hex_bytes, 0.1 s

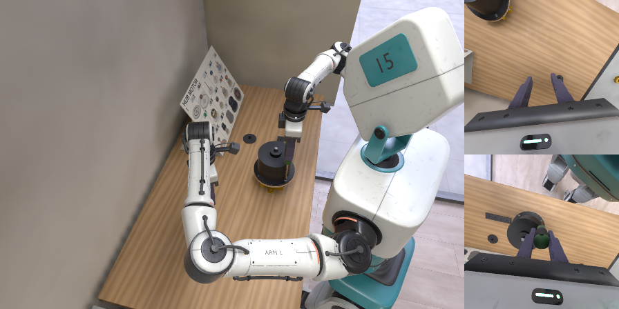R 159 820 720, 0 100 0, -16 0 -99, 32. L -101 825 565, 0 100 0, 26 0 -96, 50. Base. Camera 1052, -3 75 66, 100 4 0

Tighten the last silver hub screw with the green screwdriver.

7FC7FC8028037FEA81FFE8008008008008008009C8800800800
